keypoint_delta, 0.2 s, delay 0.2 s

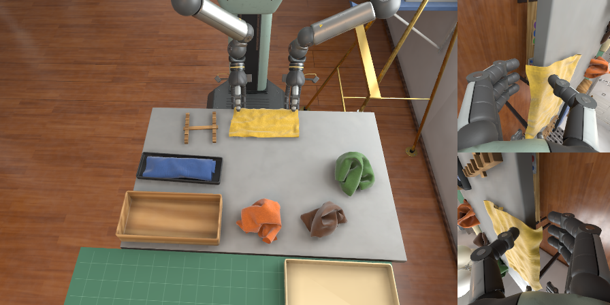R 2 1092 933, 1 71 -70, 3 70 71, 46, tips 0 -33 145, 23 31 147, 0 31 147, -23 31 146. L 229 1092 923, -7 70 -71, -5 -71 -70, 46, tips 0 33 145, 23 -31 147, 0 -31 146, -23 -31 147. Base. Camera 1870, -3 84 54, 100 4 0

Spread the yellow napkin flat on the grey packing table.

R499501481501502502501496496t500501500i500500500m500499500r500499500 L500501480499503503499496497t500498500i500502500m500500500r500502500 B500500500
